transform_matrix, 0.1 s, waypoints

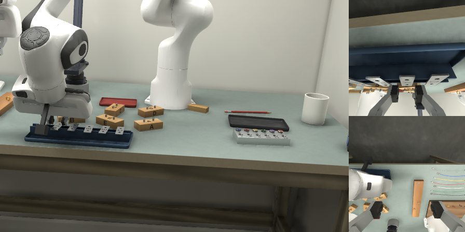R 534 -120 246, 0 0 -100, 0 -100 0, 80. L 458 48 49, -50 5 -87, -10 -100 0, 26. Camera 1575 332 438, -95 3 -30, 1 100 7
right matrix: 1.000 0.000 0.000 0.534 0.000 -1.000 0.000 -0.120 0.000 0.000 -1.000 0.246; gripper: 0.080
left matrix: 0.863 -0.097 -0.496 0.458 -0.083 -0.995 0.049 0.048 -0.499 -0.001 -0.867 0.049; gripper: 0.026

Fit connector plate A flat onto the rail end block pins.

left matrix: 0.865 -0.094 -0.493 0.458 -0.084 -0.996 0.043 0.048 -0.495 0.004 -0.869 0.044
